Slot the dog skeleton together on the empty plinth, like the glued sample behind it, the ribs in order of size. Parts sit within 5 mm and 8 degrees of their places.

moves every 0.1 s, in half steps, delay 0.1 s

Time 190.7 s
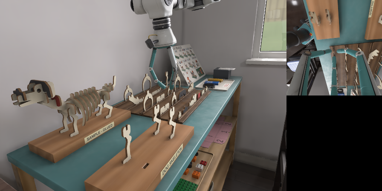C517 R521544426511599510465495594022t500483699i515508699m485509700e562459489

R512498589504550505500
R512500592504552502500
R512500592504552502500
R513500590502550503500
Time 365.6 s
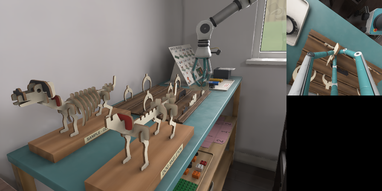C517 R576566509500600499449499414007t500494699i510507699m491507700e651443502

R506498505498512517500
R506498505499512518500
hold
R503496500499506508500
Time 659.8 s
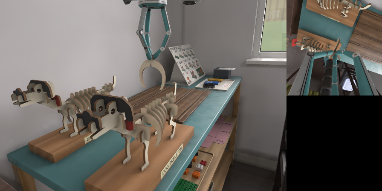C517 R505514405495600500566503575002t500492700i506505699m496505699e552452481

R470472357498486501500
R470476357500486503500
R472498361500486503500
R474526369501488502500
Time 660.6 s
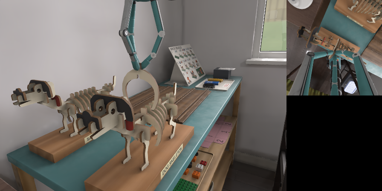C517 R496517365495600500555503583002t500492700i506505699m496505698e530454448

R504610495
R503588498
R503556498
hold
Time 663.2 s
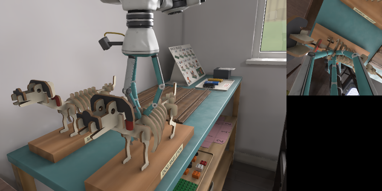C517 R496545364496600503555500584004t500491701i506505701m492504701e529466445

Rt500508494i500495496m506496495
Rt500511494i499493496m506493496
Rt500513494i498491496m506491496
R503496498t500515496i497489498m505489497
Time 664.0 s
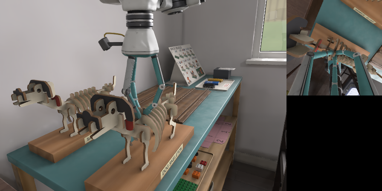C517 R496545364496600503555500584005t500490700i507506699m494506699e529466445

Rt500500499i502500499m499500499
Rt500500499
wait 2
R502494496
R503488498i500499499
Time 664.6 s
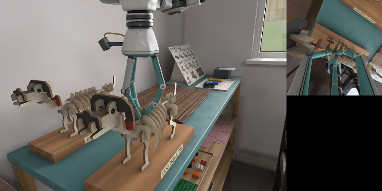C517 R496545364496600503555500584008t500489699i508506698m494507699e529466445

R503480498
R502470499499500498500
R500464500496496495500
R498462501493494490500t500501499
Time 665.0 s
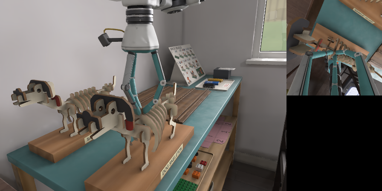C517 R496542364496600502555500584008t500489698i508506698m493507699e529465445

R498470501m501499499
Rm499500500
Rt500498501i501500501m497501501
Ri502501501m496501501
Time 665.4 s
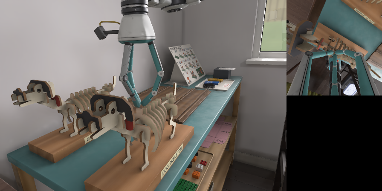C517 R495538364500600499553501585007t500490698i508506698m493506698e529464446

Rt500498502i502501502m497500501
Rt500498501
Ri501500501
Rm499500500
R503500498
R504500499502498499500
hold
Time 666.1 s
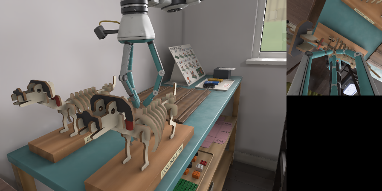C517 R495538364500600499553501585013t500487699i511506700m489507699e529464446

hold
R502498499500500500500
hold
hold
Rt500507500i494497500m506496500
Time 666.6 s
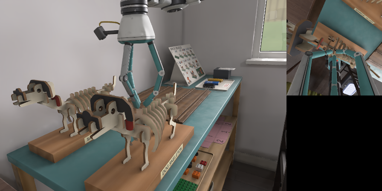C517 R496538364501600500552500585013t500487699i511506700m489507699e529464446

hold
hold
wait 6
R502502496
R502506493501500502500
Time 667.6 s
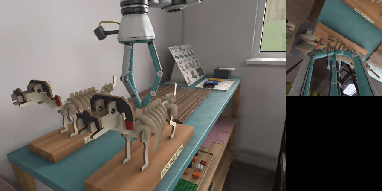C517 R496538364501600500552500585001t500493700i506504700m494503700e529464446

R502510493
R501510494
R502510496i499499499
R502510499i499498499
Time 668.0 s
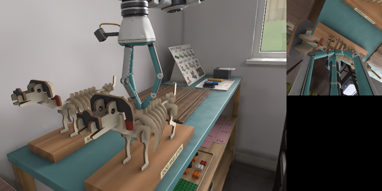C517 R496539364500600500552500585001t500494699i506504700m494503700e529464446

R502514499i499496499
R502514499i499495499m502499500
R500514497t500499501i499494499m503498499
Rt500500501i499494499
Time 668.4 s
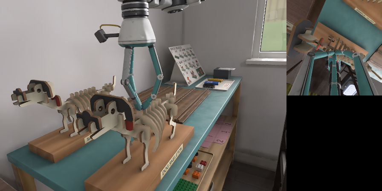C517 R496541364500600500552500585001t500493699i506504699m494504700e529465446

hold
R503504498
hold
hold
R503498498i499500500m500501500
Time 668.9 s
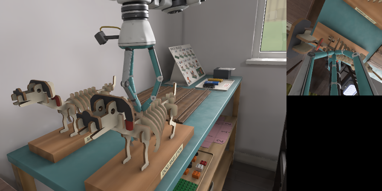C517 R495541364500600500552500585001t500493700i506503700m494503700e529465446

R503490498i500501500m500501500
R502478499t500499500i501500500m499500500
R503466498t500498500i502501500m498500500
R506446498t500495500i504502500m496502500
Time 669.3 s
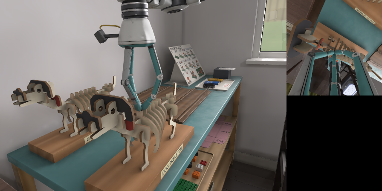C517 R495540364500600500552500585002t500492700i507504700m494503700e529465446

R509432498t500490500i509505500m492505500
R517416502t500486500i512507500m488507500
R525408503t500487500i512507500m488507500
R536406508
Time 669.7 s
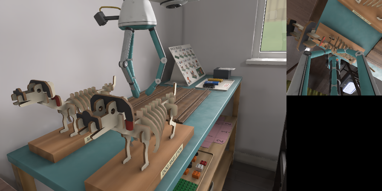C517 R497529364500600500552500585027t500479700i517510700m483509700e529460447

R544406509i503502500
R551414511
R554424512
R548438511
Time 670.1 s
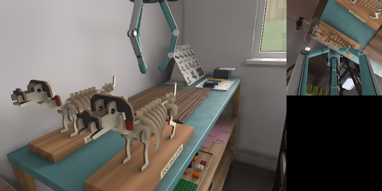C517 R503515366500600500552500585039t500474700i522513700m478513700e530453450

R542452509
R528468504
hold
R507492500
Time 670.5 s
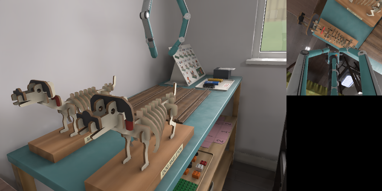C517 R509508368500600500552500585039t500474700i522513700m477513700e531449452

hold
hold
hold
hold
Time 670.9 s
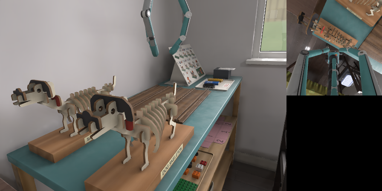C517 R510507368500600500552500585039t500474700i522513700m477513700e531449452

hold
hold
hold
hold
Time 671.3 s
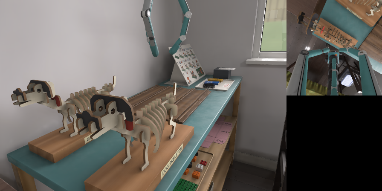C517 R510507368500600500552500585039t500474700i522513700m477513700e531449452

done
